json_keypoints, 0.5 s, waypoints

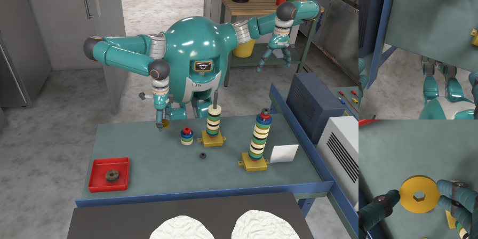R 447 -320 211, 0 -1 -100, -88 47 0, 46, tips 0 -31 145, 12 31 147, -12 32 147. L 380 216 323, 0 0 -100, 2 -100 0, 126, tips 0 75 145, 12 -74 146, -12 -74 146. Base. Camera 1254 -534 913, -73 26 -64, 34 94 -1
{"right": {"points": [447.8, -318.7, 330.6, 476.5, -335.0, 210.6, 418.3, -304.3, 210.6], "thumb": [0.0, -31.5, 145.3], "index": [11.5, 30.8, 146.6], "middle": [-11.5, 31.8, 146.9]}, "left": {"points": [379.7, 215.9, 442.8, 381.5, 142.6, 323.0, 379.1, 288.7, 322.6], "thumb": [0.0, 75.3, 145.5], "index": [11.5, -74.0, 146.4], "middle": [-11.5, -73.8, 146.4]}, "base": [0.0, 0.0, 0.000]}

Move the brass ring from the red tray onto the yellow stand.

{"right": {"points": [424.9, -143.8, 425.8, 446.8, -156.1, 305.7, 401.4, -132.3, 305.9], "thumb": [0.0, -22.5, 143.4], "index": [11.5, 24.5, 144.8], "middle": [-11.5, 24.3, 145.3]}, "left": {"points": [379.7, 216.2, 442.6, 381.6, 142.8, 322.9, 379.1, 288.9, 322.4], "thumb": [0.0, 75.2, 145.3], "index": [11.5, -74.0, 146.7], "middle": [-11.5, -73.8, 146.7]}}
